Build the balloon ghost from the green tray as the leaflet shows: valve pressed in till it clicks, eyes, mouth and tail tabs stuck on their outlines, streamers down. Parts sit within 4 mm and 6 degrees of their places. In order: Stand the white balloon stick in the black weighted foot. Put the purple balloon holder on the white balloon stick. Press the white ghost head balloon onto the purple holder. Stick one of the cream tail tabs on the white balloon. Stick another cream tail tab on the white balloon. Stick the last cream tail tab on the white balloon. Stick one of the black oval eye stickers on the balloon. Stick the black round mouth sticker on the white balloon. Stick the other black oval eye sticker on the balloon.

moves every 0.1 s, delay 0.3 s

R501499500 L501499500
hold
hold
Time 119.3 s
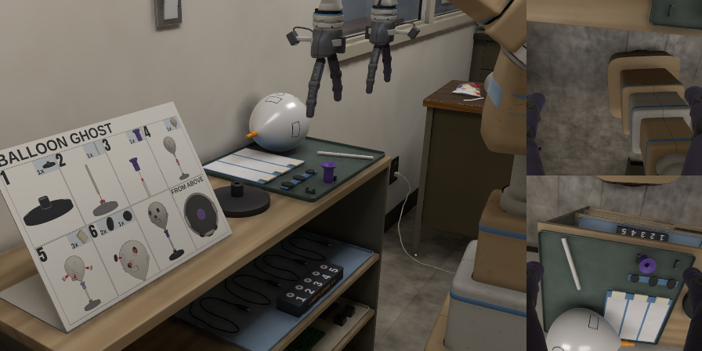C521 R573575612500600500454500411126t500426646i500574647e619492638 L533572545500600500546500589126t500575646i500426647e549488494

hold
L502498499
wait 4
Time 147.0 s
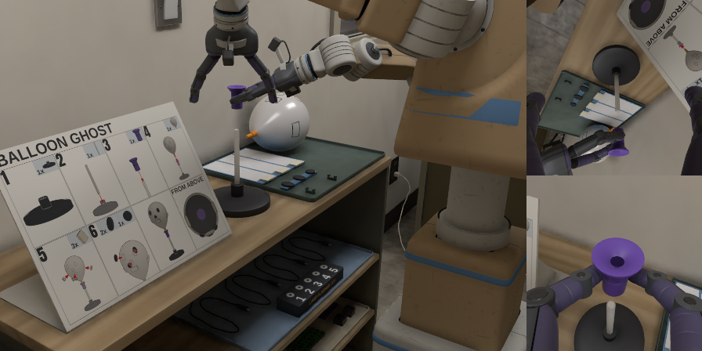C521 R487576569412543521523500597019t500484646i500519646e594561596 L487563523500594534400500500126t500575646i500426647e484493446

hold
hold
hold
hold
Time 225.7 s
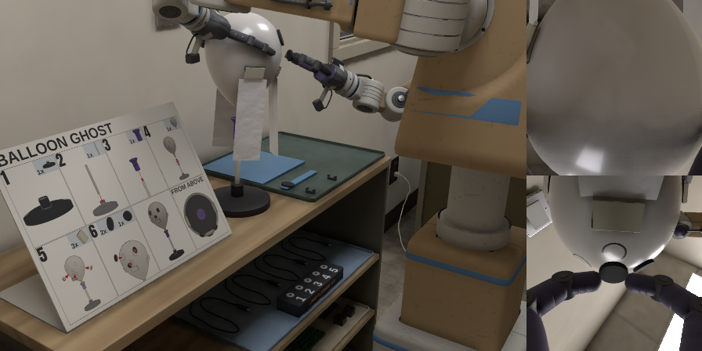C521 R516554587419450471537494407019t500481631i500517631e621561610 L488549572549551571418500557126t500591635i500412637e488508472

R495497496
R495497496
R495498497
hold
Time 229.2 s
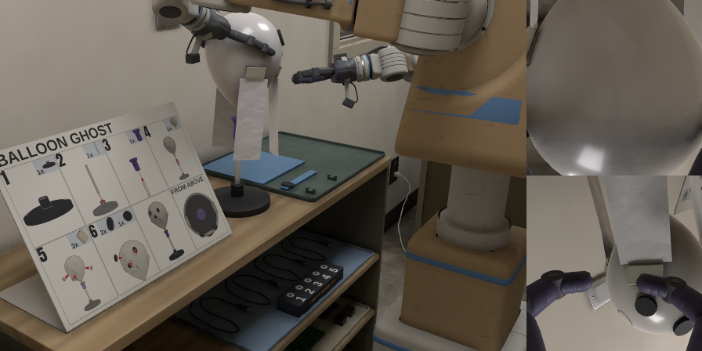C521 R518578591405531500490466406037t500473630i500526631e632542621 L488549573549551571418500557126t500589636i500413638e488508472

R502545497499509468500e437484490
R502542498500510468500e432488481 Lt500492504i500514506
R501538498500510468500e431492471
R500536498501509467500e433494463
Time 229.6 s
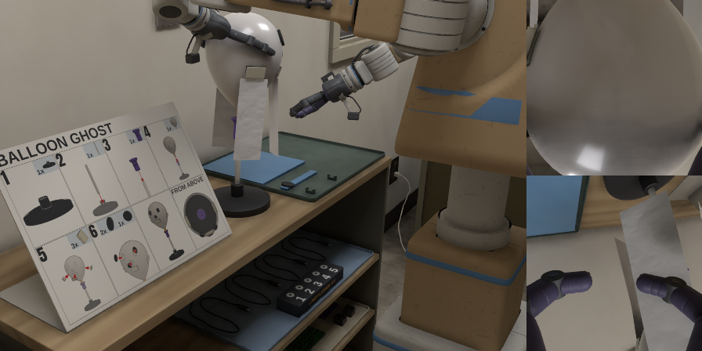C521 R519596590424564508467472410037t500473630i500526631e613537620 L488549573548551571418499557126t500589637i500413638e488508472

R499534498501508469500
R498530499501505479500
R498525500500502490500
R500514500500501497500
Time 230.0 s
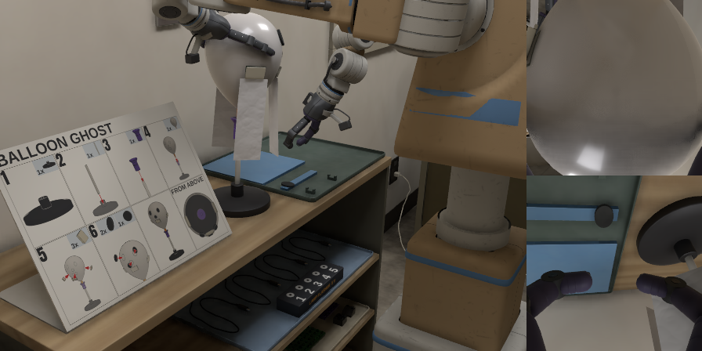C521 R520614590461590516447492416037t500473630i500526631e587535606 L487549572549551571418500557126t500589636i500413638e488508472

R501504500
hold
hold
hold
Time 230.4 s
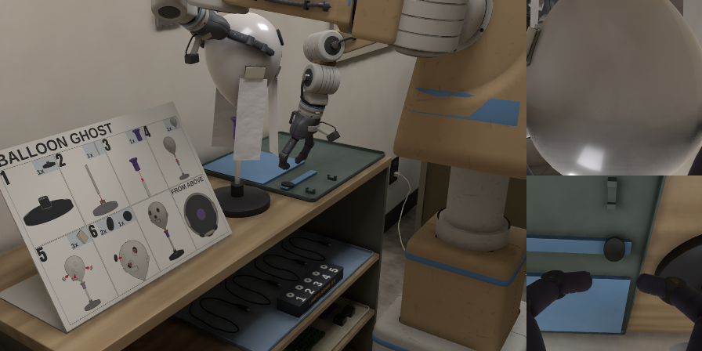C521 R519623591474595518443500418037t500473630i500526631e582537601 L487549572549551571418500557126t500589636i500413638e488508472

hold
R502499499
hold
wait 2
R499509502500499499500t500501500i500497499
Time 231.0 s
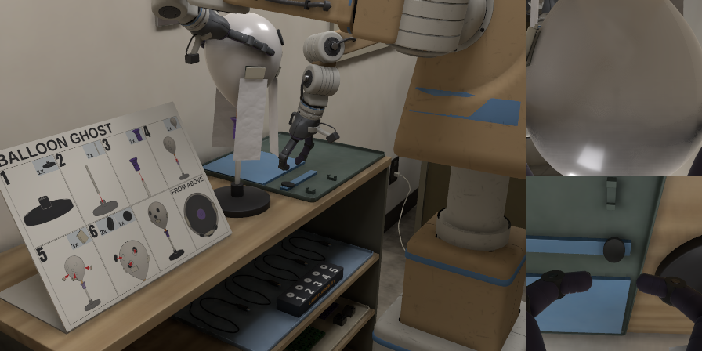C521 R519624591474595518443500418037t500473630i500526631e582538601 L487549572549551571418500557126t500589636i500413638e488508472

R496518505500497499500t500503499i500494498
R496521504t500501499i500498499
R497518502500499501500t500499501i500502501
R499515502t500499501i500503501
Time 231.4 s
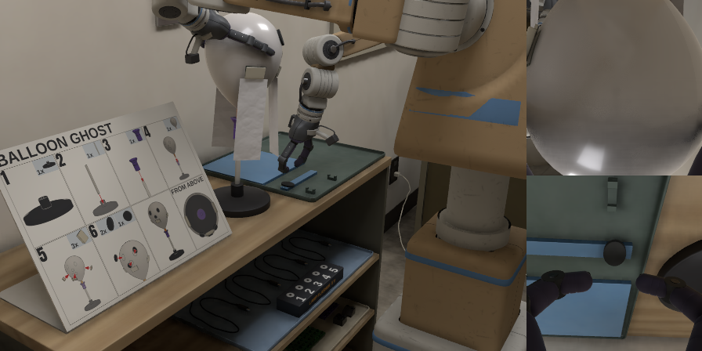C521 R518628592475595517445501417033t500474630i500524630e581539599 L487549572549551571418500557126t500589636i500413638e488508472

R500509500
R501504499
hold
R502499500
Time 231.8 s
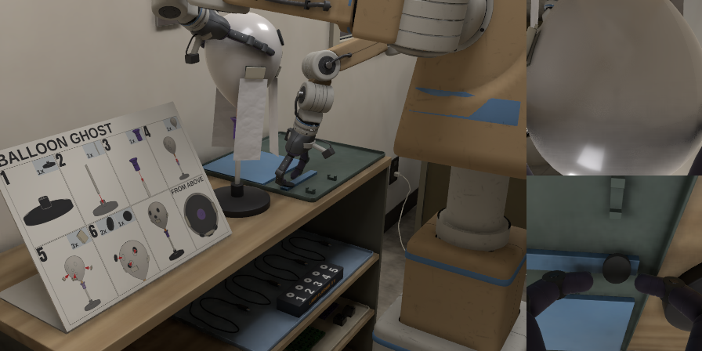C521 R517635593475595517446500416034t500474630i500525630e581543597 L487549572549551571418500557126t500589636i500413638e488508472

hold
Rt500506500i500495500
hold
Ri500495500
Rt500502500i500495500
